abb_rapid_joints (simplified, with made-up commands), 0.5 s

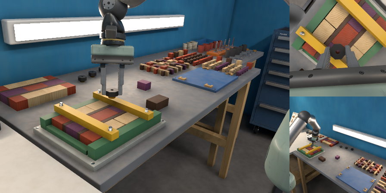R joints 3 45 31 90 -7 57 -111, 537 226 102, -22 21 -95, 69 72 1, 32. Torso joints 515. Base. Camera 100 683 351, 54 -75 -38, -79 -60 7
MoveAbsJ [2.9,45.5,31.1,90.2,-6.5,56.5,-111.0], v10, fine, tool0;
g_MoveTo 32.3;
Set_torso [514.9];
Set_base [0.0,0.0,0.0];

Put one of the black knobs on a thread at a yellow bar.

MoveAbsJ [-7.4,47.7,38.6,90.4,-16.8,64.1,-127.4], v300, fine, tool0;
g_MoveTo 0.0;
